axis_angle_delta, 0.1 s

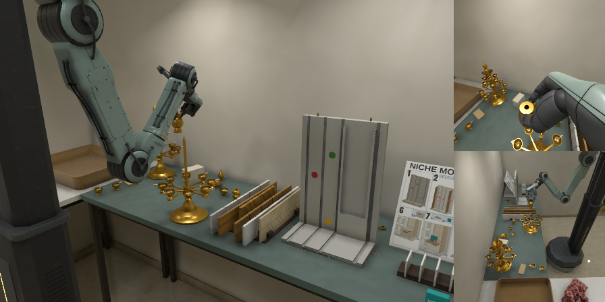R 561 154 1217, -2 60 -80, 100 3 1, 10, tips 20 36 149, 22 76 150, 9 54 76, -13 51 68. Base. Camera -415 -843 1484, 75 59 -29, 61 -79 -3

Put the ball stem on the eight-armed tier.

position: -0.9 -3.4 0.4; rotation: -0.45 0.01 -0.90 1.1; gripper: 0.0; thumb: 0.2 1.5 -0.4; index: 0.2 -1.5 -0.4; middle: 0.0 0.0 0.0; ring: 0.0 0.0 0.1
base: 0.0 0.0 0.0
